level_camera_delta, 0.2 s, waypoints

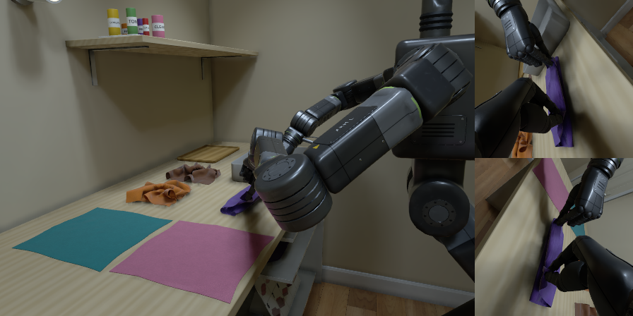R 93 342 1078, -37 91 18, -59 -8 -81, 0, tips 15 40 125, 16 53 126, 6 45 63, -10 43 56, -22 41 51. L 28 341 947, -39 91 16, -23 7 -97, 0, tips 15 -39 125, 17 -52 126, 6 -45 63, -10 -43 56, -22 -42 51. Base. Camera 1191, 0 24 97, 100 2 0

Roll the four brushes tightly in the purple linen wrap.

R502501500500500500501t504531485i506469484m500500500r500500500l500500500 L502500498500500500501t504469485i506531484m500500500r499500500l500500500 B500500500
